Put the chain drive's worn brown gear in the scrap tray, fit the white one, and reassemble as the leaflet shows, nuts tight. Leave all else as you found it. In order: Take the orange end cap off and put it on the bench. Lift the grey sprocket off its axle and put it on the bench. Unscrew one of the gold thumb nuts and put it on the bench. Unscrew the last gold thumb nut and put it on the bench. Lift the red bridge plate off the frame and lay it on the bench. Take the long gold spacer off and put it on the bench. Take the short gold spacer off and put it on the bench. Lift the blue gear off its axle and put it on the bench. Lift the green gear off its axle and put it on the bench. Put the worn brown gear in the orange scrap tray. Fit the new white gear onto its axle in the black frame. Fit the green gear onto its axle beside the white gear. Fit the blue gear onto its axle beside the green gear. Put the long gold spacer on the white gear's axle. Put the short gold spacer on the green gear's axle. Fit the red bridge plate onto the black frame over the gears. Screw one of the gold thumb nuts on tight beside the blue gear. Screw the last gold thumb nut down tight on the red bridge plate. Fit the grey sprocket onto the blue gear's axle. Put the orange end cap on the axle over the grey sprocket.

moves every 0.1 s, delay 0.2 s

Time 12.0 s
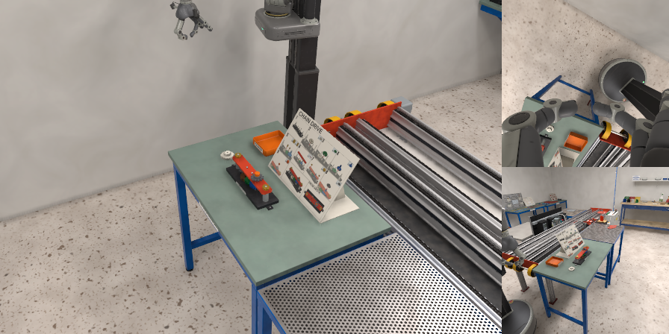C537 R422741833500600500563500578023t500476658i530625657m500522660r470625657e510623847

B569501514
B570501514
B572501515
B573501515
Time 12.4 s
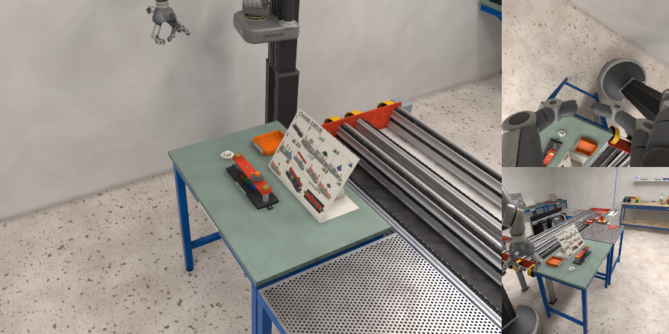C537 R396741819500600500559500580023t500476658i530625657m500522660r470625657e484623837

B574501515
B575501515
B575501515
B575501516
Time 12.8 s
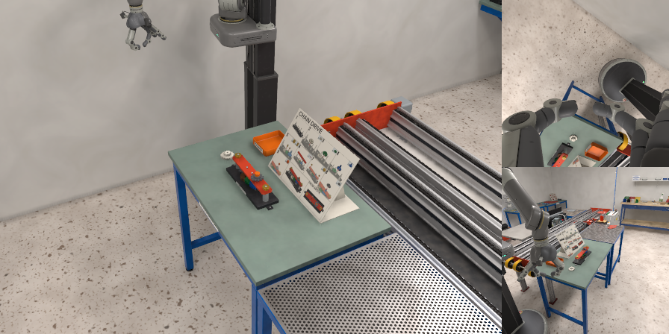C537 R369741803500600500556500583023t500476658i530625657m500522660r470625657e456623825

B575501516
B576501516
B576501515
B575501515
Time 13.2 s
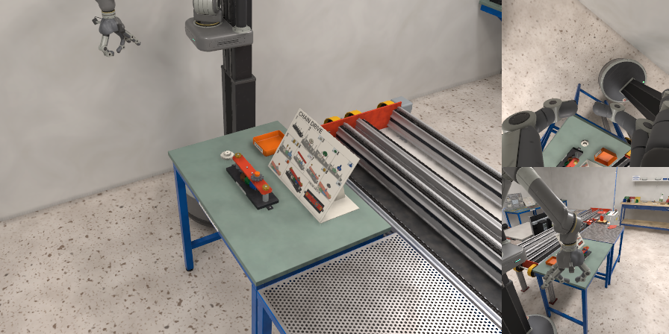C537 R342741785500600500552500586023t500476658i530625657m500522660r470625657e428623811

B574501515
B574501516
B572501515
B571501515
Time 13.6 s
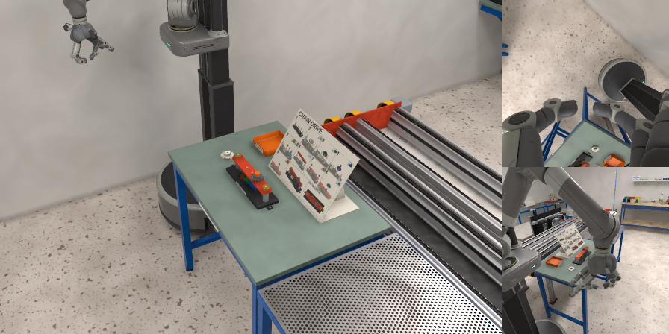C537 R315741766500600500547500588023t500476658i530625657m500522660r470625657e400623796

B570501515
B569501514
B567501513
B565501513
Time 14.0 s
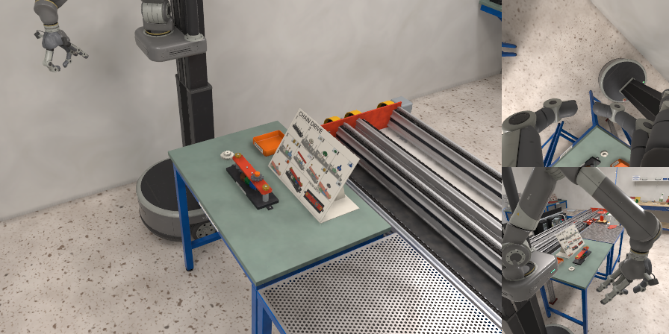C537 R291741746500600500543500590023t500476658i530625657m500522660r470625657e374623780

B563501513
B562501512
B560501512
B557501511
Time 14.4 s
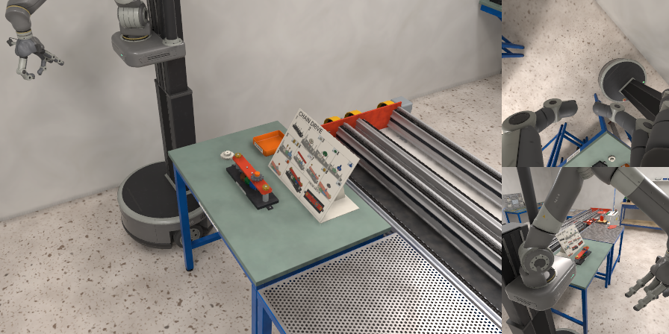C537 R270741728500600500539500592023t500476658i530625657m500522660r470625657e352623765

B554501511
B551501510
B549501509
B546501508
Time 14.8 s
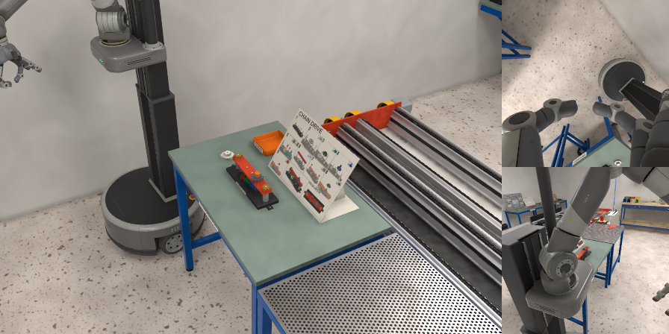C537 R253741711500600500536500593023t500476658i530625657m500522660r470625657e332623750

B543501508
B540500507
B537500506
B533500507
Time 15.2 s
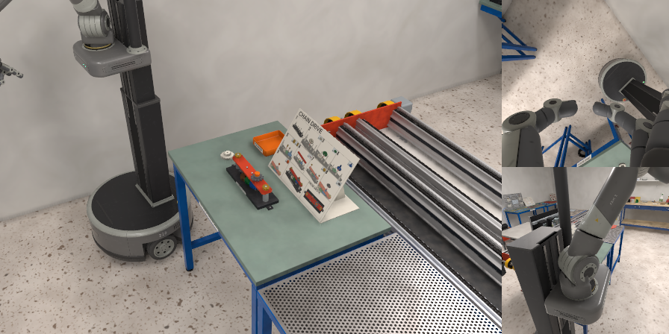C537 R239741697500600500533500594023t500476658i530625657m500522660r470625657e317623738

B530500507
B527500506
B523500506
B519500505
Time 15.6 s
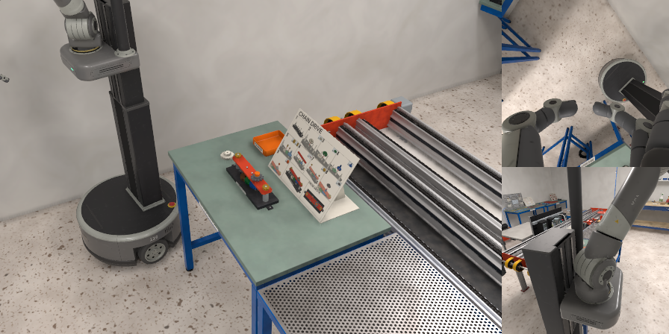C537 R229741687500600500532500595023t500476658i530625657m500522660r470625657e306623729

B516500504
B513500503
B509500502
B505500501
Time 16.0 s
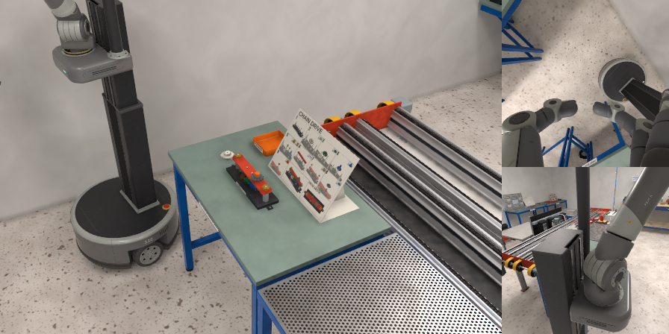C537 R224741681500600500530500595023t500476658i530625657m500522660r470625657e299623723

hold
B502500503
B504500508
B507500513
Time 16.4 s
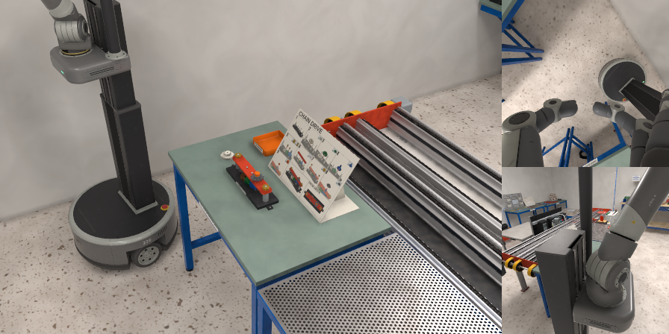C537 R223741679500600500530500595023t500476658i530625657m500522660r470625657e297623722

B510501517
B512501522
B515501525
B517501529
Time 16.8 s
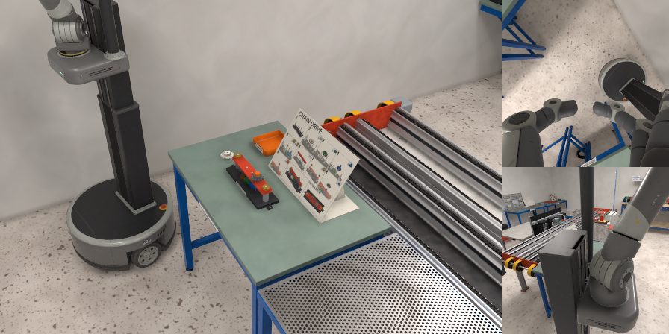C537 R225741673500600500526500597023t500476658i530625657m500522660r470625657e297623719

R500500499 B520501534
B522501538
B525501542
B527501546
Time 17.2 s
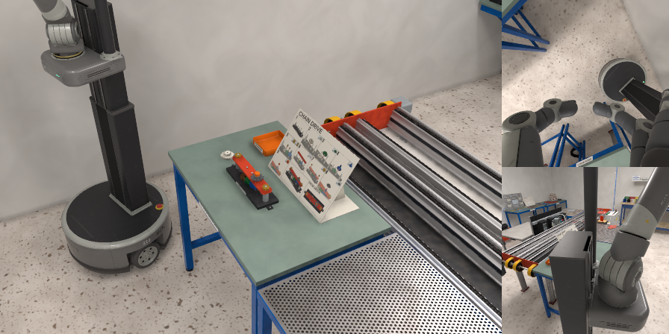C537 R230741659500600500516500599023t500476658i530625657m500522660r470625657e298623713

B529502550
B531502554
B534502556
B536502560
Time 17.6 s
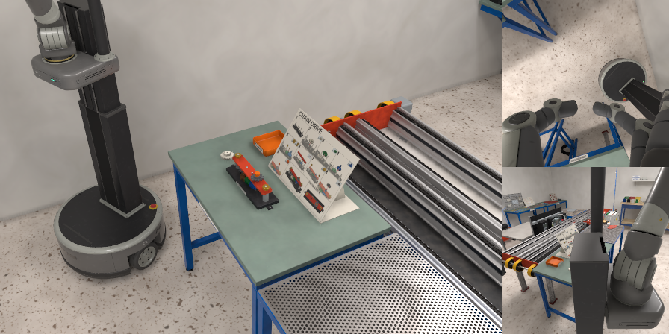C537 R240741639500600500501500600023t500476658i530625657m500522660r470625657e299623703

R500501499 B537502564
B538503567
B540503571
B542503572
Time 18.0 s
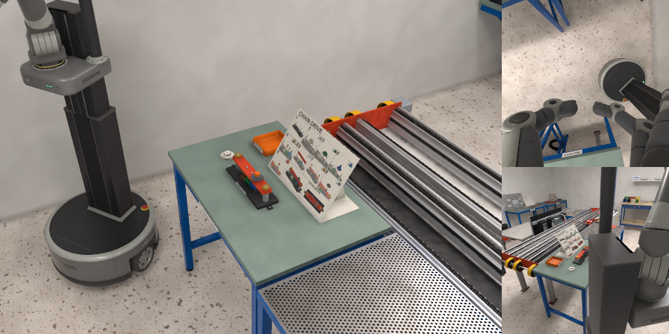C537 R257741616500600500482500598023t500476658i530625657m500522660r470625657e302623691

R500500500 B543503574
B544504577
B546504579
B547504580
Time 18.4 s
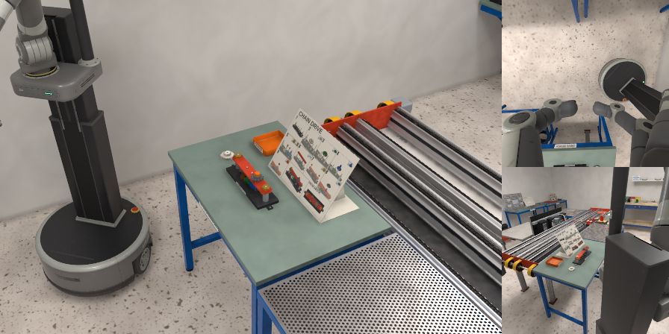C537 R283741594500600500460500592023t500476658i530625657m500522660r470625657e310623677

B547504581
B547504582
B548504583
B548505584
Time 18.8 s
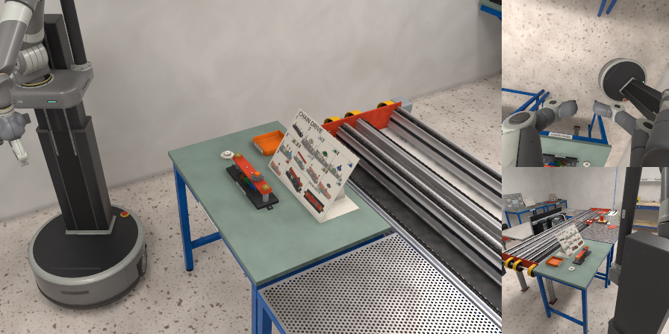C537 R316741577500600500438500579023t500476658i530625657m500522660r470625657e322623664

B549505584
B549505582
B549505583
B548505582
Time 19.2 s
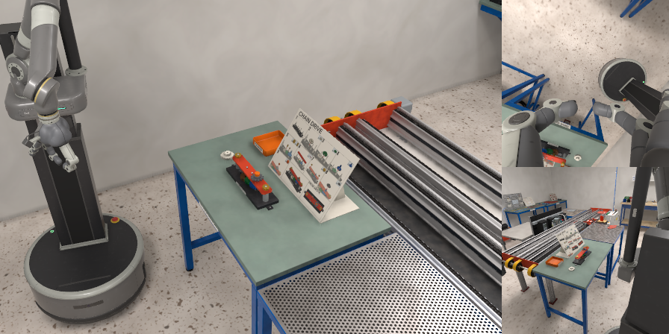C537 R355741569500600500420500560023t500476658i530625657m500522660r470625657e337623655

B548504580
B547504578
B546504579
B546504577
